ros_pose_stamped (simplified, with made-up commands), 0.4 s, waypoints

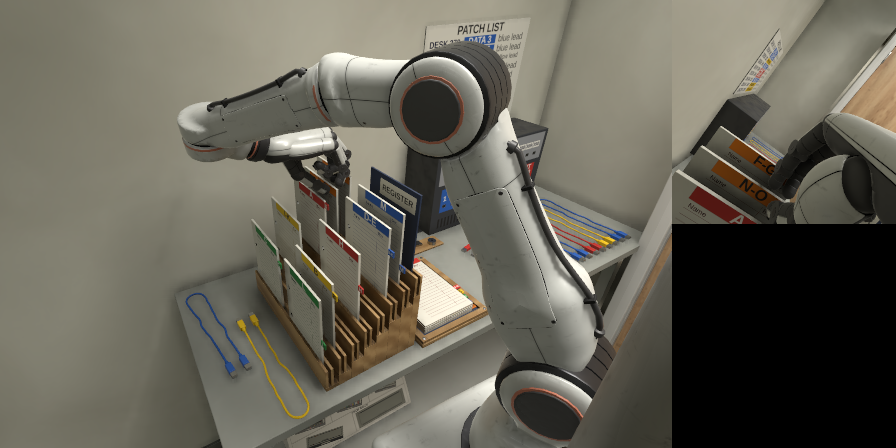R 605 46 328, 4 -47 -88, 8 -88 47, 12, tips 21 50 176, 33 83 178, 9 83 178, -14 58 93, -31 56 84. Base. Camera -100 373 705, 76 -37 -53, -44 -90 -1
pose: {position: {x: 0.6051, y: 0.0456, z: 0.3282}, orientation: {x: 0.969, y: 0.041, z: 0.008, w: 0.243}}
gripper: {position: 0.0118}
thumb: {thumb_x: 0.0208, thumb_y: 0.0500, thumb_z: 0.1764}
index: {index_x: 0.0333, index_y: 0.0831, index_z: 0.1780}
middle: {middle_x: 0.0091, middle_y: 0.0832, middle_z: 0.1778}
ring: {ring_x: -0.0140, ring_y: 0.0576, ring_z: 0.0932}
little: {little_x: -0.0306, little_y: 0.0555, little_z: 0.0844}
base: {forward: 0.0000, left: 0.0000, turn_left: 0.000}

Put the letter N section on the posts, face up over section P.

pose: {position: {x: 0.6046, y: 0.0491, z: 0.3179}, orientation: {x: 0.969, y: 0.041, z: 0.008, w: 0.242}}
gripper: {position: 0.0029}
thumb: {thumb_x: 0.0214, thumb_y: 0.0544, thumb_z: 0.1764}
index: {index_x: 0.0333, index_y: 0.0781, index_z: 0.1780}
middle: {middle_x: 0.0091, middle_y: 0.0780, middle_z: 0.1776}
ring: {ring_x: -0.0141, ring_y: 0.0577, ring_z: 0.0927}
little: {little_x: -0.0303, little_y: 0.0555, little_z: 0.0843}
